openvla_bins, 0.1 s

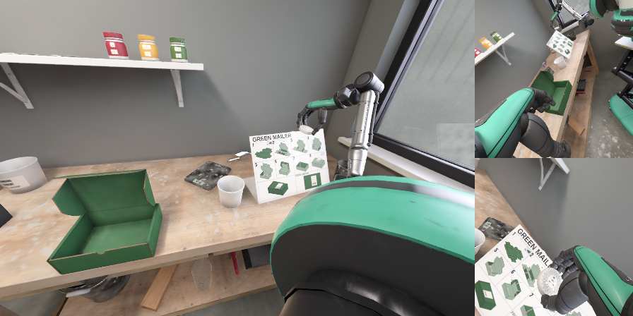R 277 -121 634, -17 76 63, -62 -58 54, 48, tips 14 13 125, 21 76 126, 4 76 126, -12 69 122, -27 88 110. L -544 153 81, 11 83 55, -59 50 -63, 76, tips 15 -1 125, 21 -92 126, 4 -92 125, -13 -93 122, -28 -94 108. Base. Head -48 28. Camera 525, 4 -87 -50

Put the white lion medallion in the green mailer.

128 128 128 128 128 128 87 128 128 128 128 128 128 128 128 128 128 128 128 128 128 128 128 128 128 128 128 128 202 128 128 128 128 128 128 128 128 128 128 128 128 128 128 128 131 136 127 128 128
